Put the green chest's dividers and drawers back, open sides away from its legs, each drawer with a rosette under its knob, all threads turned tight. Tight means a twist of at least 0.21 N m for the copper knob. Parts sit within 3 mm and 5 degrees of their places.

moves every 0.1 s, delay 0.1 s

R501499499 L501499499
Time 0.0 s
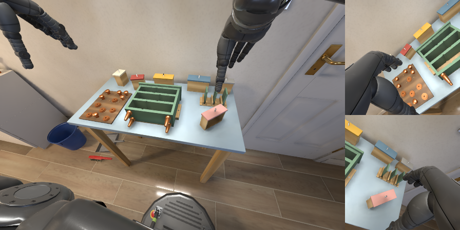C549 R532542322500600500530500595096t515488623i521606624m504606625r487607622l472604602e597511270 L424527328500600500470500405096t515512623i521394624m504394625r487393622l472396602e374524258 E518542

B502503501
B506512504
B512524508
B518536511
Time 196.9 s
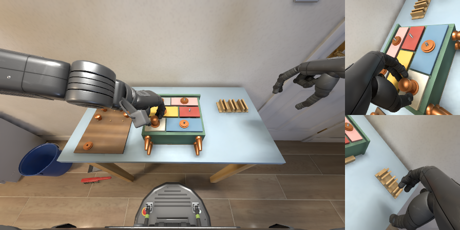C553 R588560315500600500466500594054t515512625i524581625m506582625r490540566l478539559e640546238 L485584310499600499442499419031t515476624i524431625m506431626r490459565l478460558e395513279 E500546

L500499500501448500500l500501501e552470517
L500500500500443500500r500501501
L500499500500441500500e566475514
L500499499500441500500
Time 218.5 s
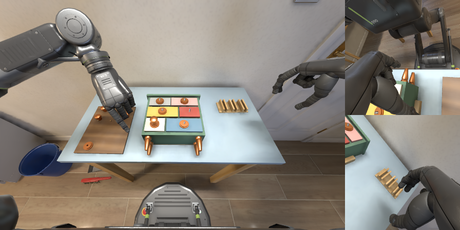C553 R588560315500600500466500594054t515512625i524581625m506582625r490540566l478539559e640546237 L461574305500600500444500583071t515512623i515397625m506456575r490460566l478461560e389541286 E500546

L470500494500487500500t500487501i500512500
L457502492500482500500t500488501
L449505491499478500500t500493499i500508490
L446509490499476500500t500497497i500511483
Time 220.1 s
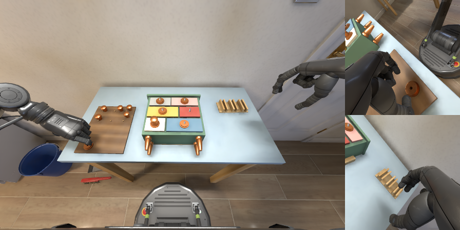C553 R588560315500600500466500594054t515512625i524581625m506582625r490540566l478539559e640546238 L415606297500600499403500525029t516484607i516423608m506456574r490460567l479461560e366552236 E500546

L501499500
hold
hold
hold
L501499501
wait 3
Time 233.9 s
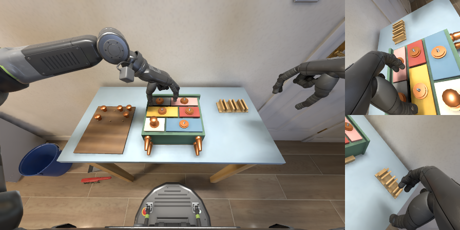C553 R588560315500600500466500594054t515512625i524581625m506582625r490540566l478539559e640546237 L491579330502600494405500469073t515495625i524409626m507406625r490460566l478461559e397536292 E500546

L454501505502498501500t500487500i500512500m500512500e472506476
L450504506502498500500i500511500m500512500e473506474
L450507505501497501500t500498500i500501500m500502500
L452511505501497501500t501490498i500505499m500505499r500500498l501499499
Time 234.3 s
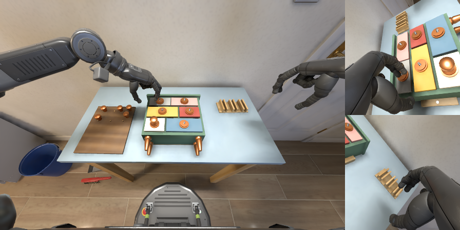C553 R588560315500600500466500594054t515512625i524581625m506582625r490540566l478539559e640546237 L474580332502600497406501466045t515482625i524424626m507421625r490460566l478461559e387539283 E500546

L453514506502498501500t500498500i500502500m500504500r501500500l500500501
L456520506502498501500t500494499i500506499m500505499r500500499l501500500
L462525504501498501500t499503500i500500501m500501500r500500501l500500501
L471531503t500502500i500499500
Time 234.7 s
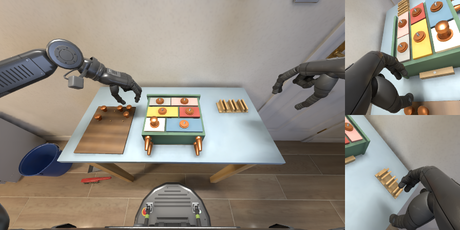C553 R588560315500600500466500594054t515512625i524581625m506582625r490540566l478539559e640546237 L455586334500600500407500463035t515477624i524427625m506426625r490460565l479461559e378544273 E500546

L480532502501499500500m500500501
L489528501e497506495
L496519500
L499508500
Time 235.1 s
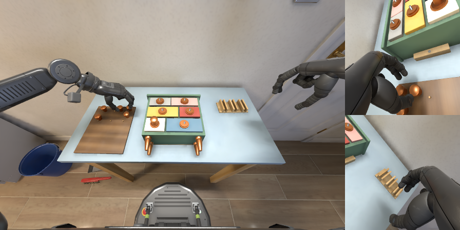C553 R588560315500600500466500594054t515512625i524581625m506582625r490540566l478539559e640546238 L446599335500600500408500461037t515479624i524427625m507427625r490460566l479461560e375549268 E500546

hold
hold
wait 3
L501500500
hold
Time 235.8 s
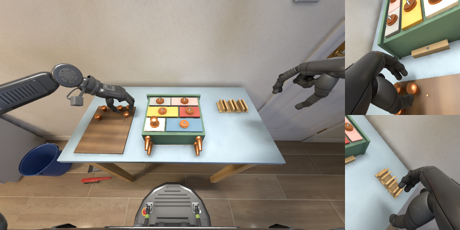C553 R588560315500600500466500594054t515512625i524581625m506582625r490540566l478539559e640546238 L446601335500600500408500461037t515479624i524427625m507427626r490460566l479461560e375549268 E500546

hold
hold
L499505500
L499512500499500501500
L499517499
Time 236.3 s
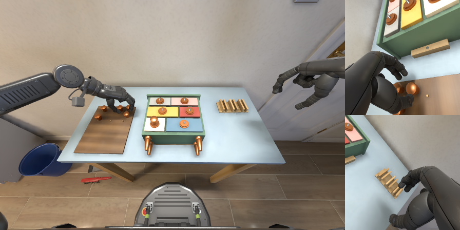C553 R588560315500600500466500594054t515512625i524581625m506582625r490540566l478539559e640546238 L446603335500600500408500461037t515479624i524427625m507427626r490460566l479461560e375549268 E500546

L499515499500500500500
L499510499
hold
hold
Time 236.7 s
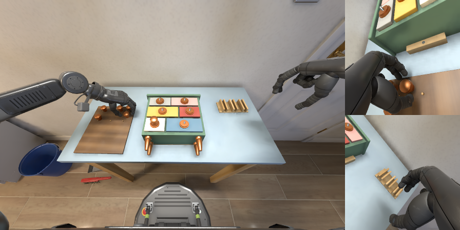C553 R588560315500600500466500594054t515512625i524581625m506582625r490540566l478539559e640546237 L446608335500600500408500461037t515479624i524427625m507427626r490460566l479461560e375551268 E500546

hold
L500499500t500496500i500504500m500506499
Lm500506499
Li500504500m500505500
Lt500497500i500504500m500504500
Lt500497500i500504500m500504500
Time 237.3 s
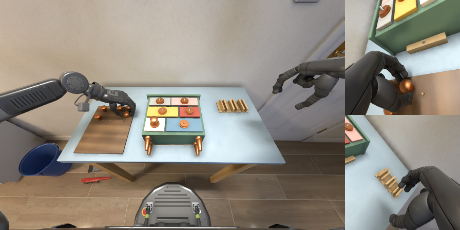C553 R588560315500600500466500594054t515512625i524581625m506582625r490540566l478539559e640546237 L446608335500600500408500461029t515475624i524430625m506432625r490460566l479461560e375551269 E500546

Li500504500m500505500
Lt500497500i500504500m500504500
Lt499501500i500505500m500499500
Li500505500
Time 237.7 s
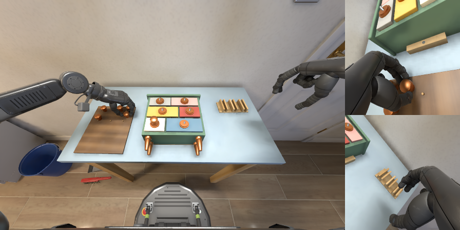C553 R588560315500600500466500594054t515512625i524581625m506582625r490540566l478539559e640546238 L446608335500600500408500461023t516474624i524435625m507437625r490460566l479461560e375551269 E500546

Lt500496499i500501499m500502499
Lt501489498i499502499m500506499r500500498l500500498
Li499501499r500500497l501500497
L500497499t501493499m500504499r500500497
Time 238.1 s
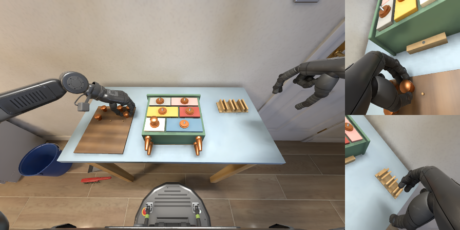C553 R588560315500600500466500594054t515512625i524581625m506582625r490540566l478539559e640546238 L446608335500600500408500461022t515474624i524436625m507437625r490460566l479461559e375551269 E500546

L500492499t501492498i500504499r500500497l501499497
L500483500t501491498m499505498r500500497
L501472500500499500500r500500497l500500498
L503465499500496500500r500500497l500500498
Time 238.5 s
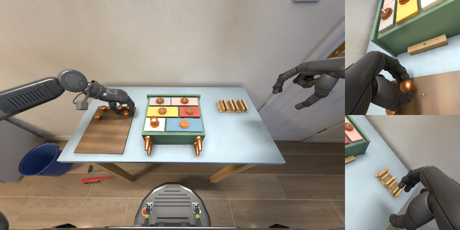C553 R588560315500600500466500594054t515512625i524581625m506582625r490540566l478539559e640546237 L446605335500600500408500461021t515473624i524436625m507437625r490460561l479460555e375551268 E500546

L507461498500493500500l500500498
L513462498500488500500t501491498i499505499m500505498r500499497l500499498e502484502
L519464497500482500500e504481504
L526467496500476500500t501489498i499506499m500506498l500499498e506477506
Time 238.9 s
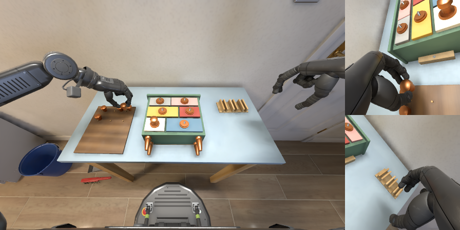C553 R588560315500600500466500594054t515512625i524581625m506582625r490540566l478539559e640546238 L449591335500600500412500452021t515473624i524436625m506437625r490460558l479460553e375546268 E500546

L532470495500470500500t501488497i499506498r499499499e511476512
L536476494500466500500t501487497i499507498m500507498l500499499
L539479494500463500500t502486496m500507497r500498499
L541482494500461500500
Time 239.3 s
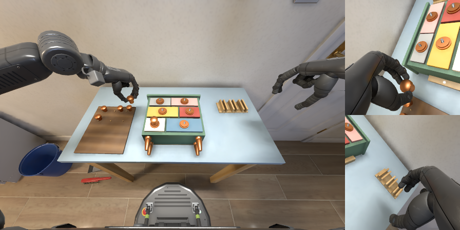C553 R588560315500600500466500594054t515512625i524581625m506582625r490540566l478539559e640546238 L461579334499600500437499422020t515473624i524437625m506438625r490459557l478459551e380537274 E500546

L544483493500457500500
L547486493500454500500t501486496
L551488492501450500500
L554490492501447500500
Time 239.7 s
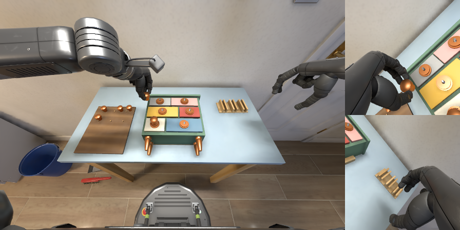C553 R588560315500600500466500594054t515512625i524581625m506582625r490540566l478539559e640546238 L479573331499600499491499400020t516472624i524437625m506438625r490457556l478458551e399523289 E500546

L555493491500447500500e602469521
L555495491500447500500e606465503
L551496491501449500500e597478494
L548496491501453500500e584504498
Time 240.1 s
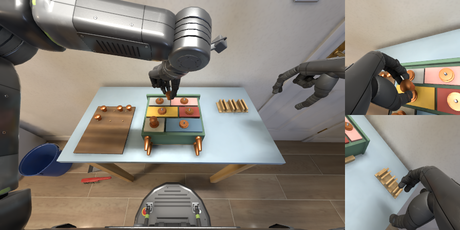C553 R588560315500600500466500594054t515512625i524581625m506582625r490540566l478539559e640546237 L501570328499600499560500420020t516472624i524437625m506438625r490457556l478458551e439509299 E500546

L537500493500463500500
L525503496500474499500
L513508498501485499500
L505511498501494499500
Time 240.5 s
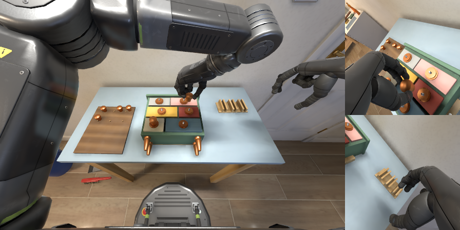C553 R587560315500600500466500594054t515512625i524581625m506582625r490540566l478539559e639546238 L517570326499600499593501464020t516472624i524437625m506438625r490457556l478458551e465513299 E500546

L500509498
L499503499500500500500
hold
hold
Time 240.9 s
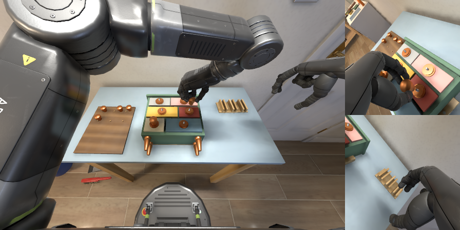C553 R587560315500600500466500594054t515512625i524581625m506582625r490540566l478539559e640546238 L519574326500600500595500469020t516472624i524437625m506438625r490457556l478458551e468515299 E500546

hold
L499499499
hold
hold
L498499499
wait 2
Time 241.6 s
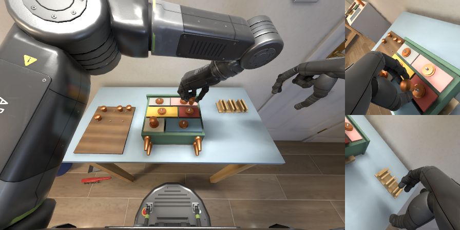C553 R587560315500600500466500594054t515512625i524581625m506582625r490540566l478539559e640546238 L519574326499600500595501469020t516472624i524437625m506438625r490457556l478458551e468515299 E500546

hold
L498508498
L498516497499500499500e499512506
L498517498e498516508
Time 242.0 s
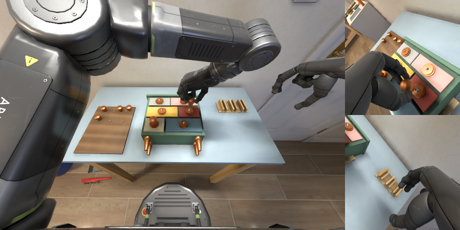C553 R587560315500600500466500594054t515512625i524581625m506582625r490540566l478539559e640546238 L518576326499600500595500469020t516472624i524437625m506438625r490457556l478458551e468515300 E500546

L498511499e499515507
L499506499e501510504
L499506499
L499505499
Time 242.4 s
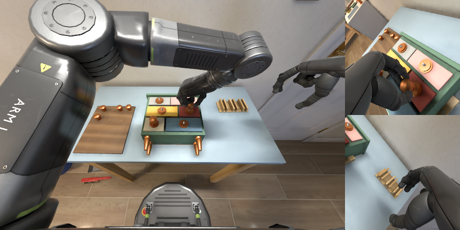C553 R587560314500600500466500594054t515512625i524581625m506582625r490540566l478539559e640546237 L518580325500600499595499469020t516472624i524437625m506438625r490457556l478458551e467520302 E500546

L499507499t500486497i498508498m500507497
L499504499
L499501499
hold
hold
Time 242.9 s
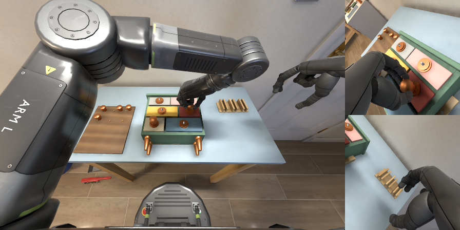C553 R587560314500600500466500594054t515512625i524581625m506582625r490540566l478539559e640546238 L518582325500600499595500469020t516472625i523437626m506438625r490457556l478458551e467522303 E500546

L499501499500512500500t500482494i499509496m500509496
L499501499500525500500t501480494i499510497
L499501500500542500500e476498505
L499501500500555500500i498510497
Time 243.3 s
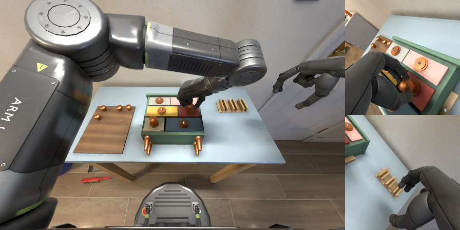C553 R587560314500600500466500594054t515512625i524581625m506582625r490540566l478539559e639546238 L518582325500600499586500449019t515472624i524437625m507438625r490457556l478458551e465521303 E500546

L499501501500562499500
L499501501500563499500
L500501500500564500500
L500501500501564500500e444513501
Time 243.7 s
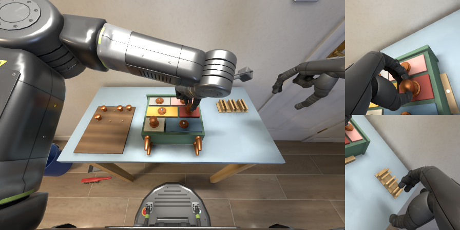C553 R587560315500600500466500594054t515512625i524581625m506582625r490540566l478539559e640546238 L518583326500600499518499402019t515472624i524437625m507438625r490457556l478458551e447521305 E500546

L500501500501562500500
L500501500500559500500
L501501500500554500500e465522498
L501501499500550499500
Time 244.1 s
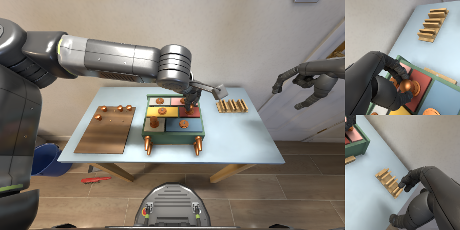C553 R588560315500600500466500594054t515512625i524581625m506582625r490540566l478539559e640546238 L519583326498600500439499421019t515472624i524437625m507438625r490457556l478458551e427528305 E500546

L500501499500546499500
L500501499500546499500
L500501499500546499500e501524505
L500501499500547499500
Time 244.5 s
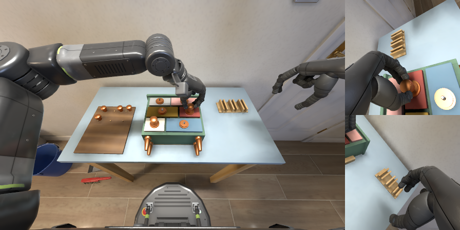C553 R588560315500600500466500594054t515512625i524581625m506582625r490540566l478539559e640546238 L519583326499600501403499474019t515472624i524437625m507438625r490457556l478458551e420537305 E500546

L500501499500549499500e520524509
L500501499500552499500
L500501498500557500500
L500501498500561500500e554510509
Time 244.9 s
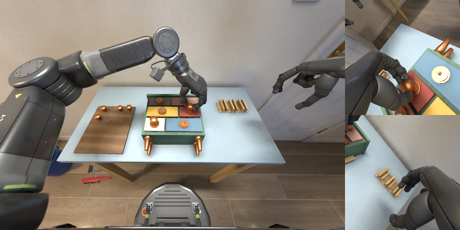C553 R588560315500600500466500594054t515512625i524581625m506582625r490540566l478539559e640546238 L520583326500600501409500541019t516472624i524437625m507438625r490457556l478458551e427545308 E500546

L500501498500564500500
L500501498500562500500e562494500
L499501498499543500500
L499500498499519500500
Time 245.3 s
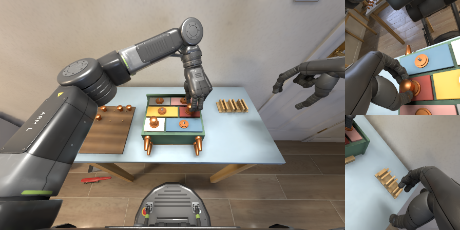C553 R588560315500600500466500594054t515512625i524581625m506582625r490540566l478539559e640546237 L520583325501600501471499596020t516472624i524437625m507439625r490457556l478458551e449547311 E500546

hold
hold
hold
Lt500488497i499506498m499505498e502495500
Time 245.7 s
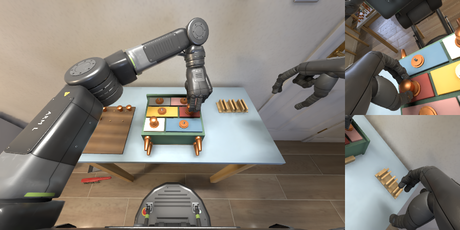C553 R587560315500600500466500594054t515512625i524581625m506582625r490540566l478539559e640546238 L519583325501600500478500598020t516472624i524437625m507439625r490457556l478458551e454546310 E500546

Lt500498500i500501500m500501500
L500501499500496500500t500501500i500499500m500499500
L500501499500489499500t500501500i500498500m501498500e489499501
L499501499500472499500t500501500i500498500m500498500
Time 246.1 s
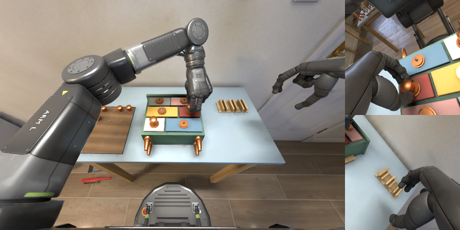C553 R587560315500600500466500594054t515512625i524581625m506582625r490540566l478539559e640546238 L520583325500600500475500597023t516475625i524436625m507438625r490457556l478458551e453545310 E500546

L498500500500454500500t500502500i500497500m500497500
L497499499500444500500t500503500i500497500m500497500e443497496
L497498499500442500500
L498498499500443499500t500500499i500498500m500497500r500500503l501502502e451483489
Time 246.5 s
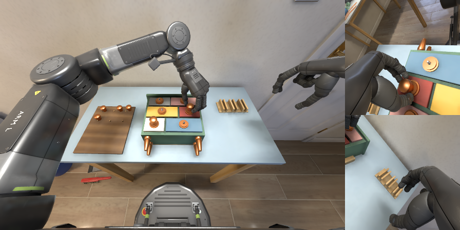C553 R587560314500600500466500594054t515512625i524581625m506582625r490540566l478539559e640546237 L519583325499600501422499563029t515477625i524433625m507434625r490457556l478458551e437545310 E500546

L499499500500445499500t500499500m500497500r500501504l501502503
L499499500500450499500l501502503e473469487
L499498499500455499500t500499500m499499500r499500503l500501504
L499498499500457499500r499499503e494458486
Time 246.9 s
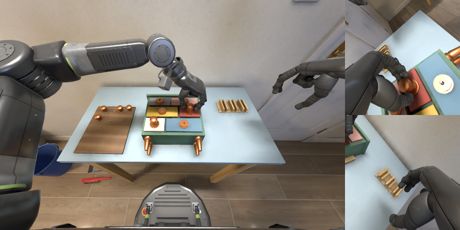C553 R588560315500600500466500594054t515512625i524581625m506582625r490540566l478539559e640546237 L519584326499600500400499494031t516477625i524431625m507431625r490458560l479461554e421536305 E500546

L499499499500459499500r500500503l500501503
L499499499500459499500r500500502l500500502
L499500499499459499500t499500500r500500502e514484498
L499499499500454500500r500500502l501500502e519503507
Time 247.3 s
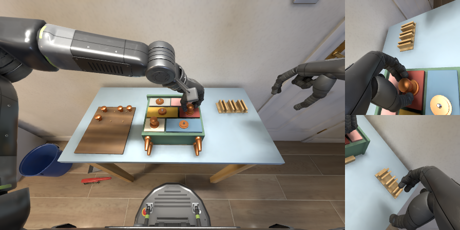C553 R588561315500600500466500594054t515512625i524581625m506582625r490540566l478539559e640546238 L519584326500600500420500440030t516476624i524431625m506431625r490458563l478461558e422521301 E500546

L500499500500449500500r500501501
L500498500500444499500r500501501
L500497500500443500500
L500499499500441500500r500501501
